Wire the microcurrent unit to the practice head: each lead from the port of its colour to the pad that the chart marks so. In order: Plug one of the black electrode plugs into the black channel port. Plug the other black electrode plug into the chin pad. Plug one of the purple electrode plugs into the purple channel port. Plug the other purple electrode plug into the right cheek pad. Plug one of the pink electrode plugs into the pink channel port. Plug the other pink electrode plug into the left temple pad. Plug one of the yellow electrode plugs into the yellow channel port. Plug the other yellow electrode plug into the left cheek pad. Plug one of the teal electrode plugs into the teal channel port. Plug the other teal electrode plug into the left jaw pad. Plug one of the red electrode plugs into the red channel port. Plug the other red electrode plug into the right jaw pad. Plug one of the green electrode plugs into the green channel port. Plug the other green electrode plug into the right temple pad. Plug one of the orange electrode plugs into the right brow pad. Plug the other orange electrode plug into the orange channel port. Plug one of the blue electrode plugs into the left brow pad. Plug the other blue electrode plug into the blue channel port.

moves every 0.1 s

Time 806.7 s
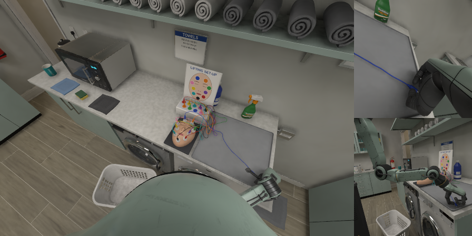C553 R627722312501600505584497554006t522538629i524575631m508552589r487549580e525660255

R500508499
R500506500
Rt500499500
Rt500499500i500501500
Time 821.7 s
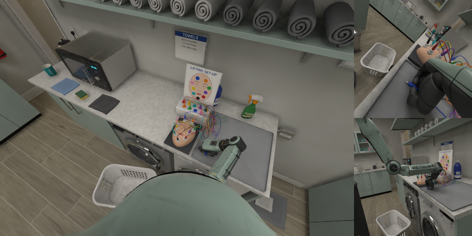C553 R553723353499600505411497546000t522543627i525570629m508553588r487549578e529655275

R499492498t500503499i500497500m500500496r500500496
R495487491m500500496r500500497
R490486481m500500496r500500497
R485488471t501504499m500500496r500500497
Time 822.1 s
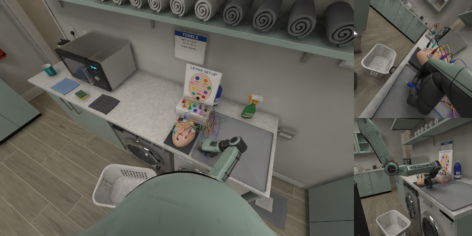C553 R550719348499600505411497546000t522543627i524569630m508553582r487549574e526657270

R482492465500499500500i501497499m500500496r500501497
R481502465r500501497
R483512468i501496498m500500497r500501497
R488519477m500501497r500501497
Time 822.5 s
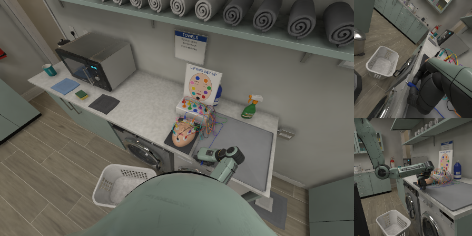C553 R543719334499600505411497545000t522544628i525569630m508553578r487550570e516661258

R495522491
R499519499
R500514500r500501499
R500508500i500497499
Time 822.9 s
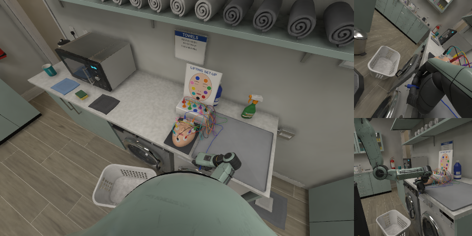C553 R541727331499600505411497545000t523544628i525569630m508554576r487551568e514661256

R500503500t500503499
hold
hold
Rt499502499i500498499m500500501r500500501
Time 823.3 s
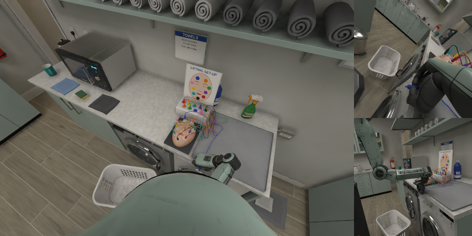C553 R542728331499600505411497545000t523544628i524569630m508554576r487551567e515661256

R500501501t500504498i501496498m500499503r500499503
Rt500508496i501492496
R500501501t501513494i502487494
R500499500t502517492i503484491m500501499r500501499
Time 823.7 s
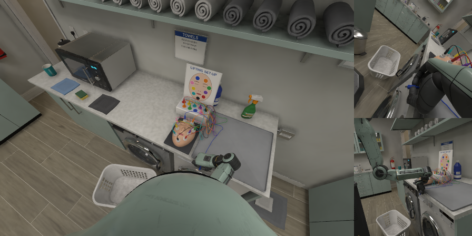C552 R542728331499600505411497545000t523544628i524569630m508553579r487550570e515661256

R500488499t502519490i504482489m500501498
R499473498t502521488i504480487r500501498
R497459499501502499500t503521488m500500498
R496452503502505497500
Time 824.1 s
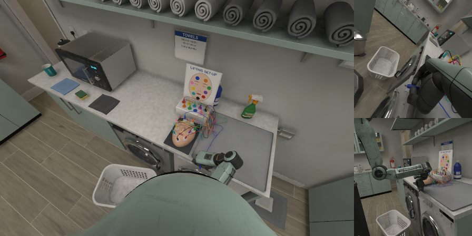C553 R541717330500600506412497547000t522545628i525569631m508554577r487552568e513662254

R496451513503507495500
R497455524504508494500
R498459533504509494500
R498463539504509495500
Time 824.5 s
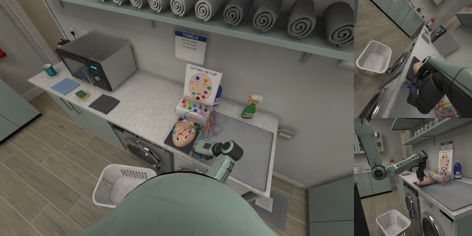C553 R540697340510599511418502557000t522545628i525569631m508554576r487552568e513661255

R498468542505508495500
R498471544505508494500
R499473546505509494500
R499476548506509494500
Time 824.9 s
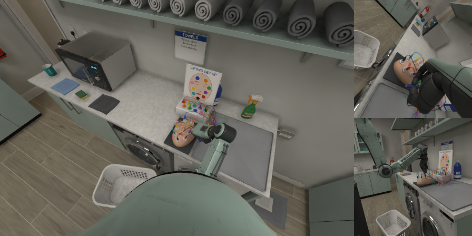C553 R540683360521597515427505568000t522545628i525569631m508554576r487552568e516660266

R499479549506508494500
R499481549506508494500
R499484550506509494500
R499486551505509494500
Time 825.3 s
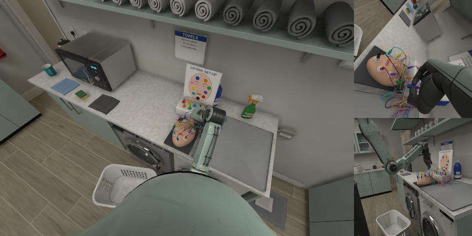C553 R540675382531593519437506577000t522545628i525569631m508554576r487552568e518656279

R499489552505508494500
R500492553506508493500
R500497553506508493500
R499501553506508494500
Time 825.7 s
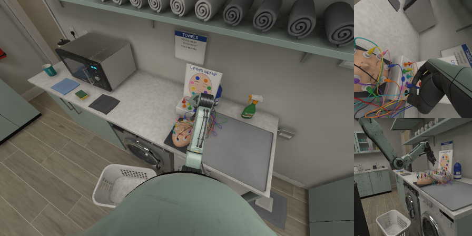C553 R540671406542588520448506585000t522545628i525569631m508554576r487552568e517650294

R499508552506508494500
R500517549506509493500
R500532539505508493500
R499543526505507494500
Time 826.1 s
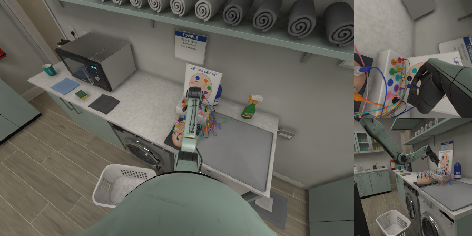C553 R540678427553583519461504592000t522545628i525569631m508554576r487552568e514642306

R500546512504504496500
R501541502503501498500
R501526499
R501511498
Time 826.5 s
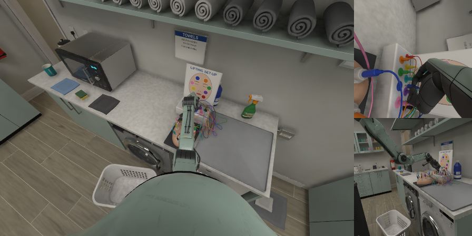C553 R540694431557580520465502594000t522545628i525569631m508554576r487552568e513642307

R500504499500500500500
R500502499
hold
hold
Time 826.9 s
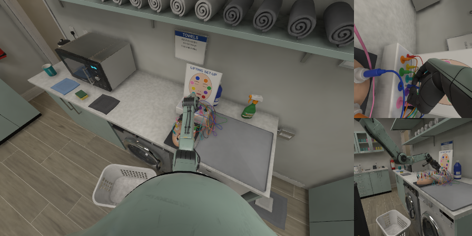C553 R540694430557580520465502594000t522545628i525569631m508554576r487552568e513642307

hold
hold
R502504500502503502500
R504508500504507504500
R506509500505508505500
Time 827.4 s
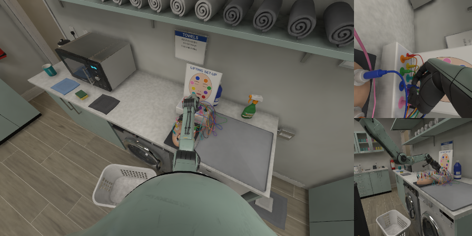C553 R541696430555581519470498595000t522545628i525569631m508554576r487552568e513642306

R505509500504507504500
R503509499503504502500
R501507499501502501500
R500505499
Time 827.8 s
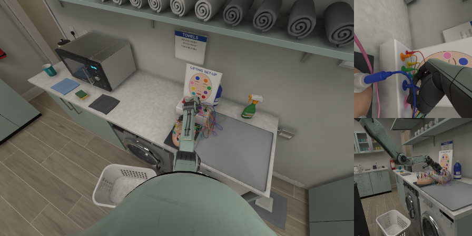C553 R542700430553583519477492597000t522545628i525569631m508554576r487552568e513643306

R499504499
R498504498
R497504497
R493505497
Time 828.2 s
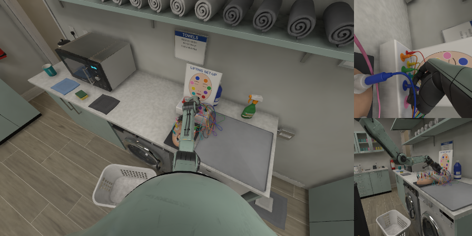C553 R542699430553583519477492597000t522545628i525569631m508554576r487552568e513643306

R489506497
R493506498
R500505500
hold
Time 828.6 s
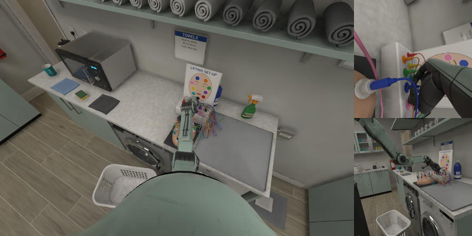C552 R540700430553583519477492597000t521545628i525569632m508554576r487552568e512643306

R500505499
hold
hold
Rt505522487i505477485
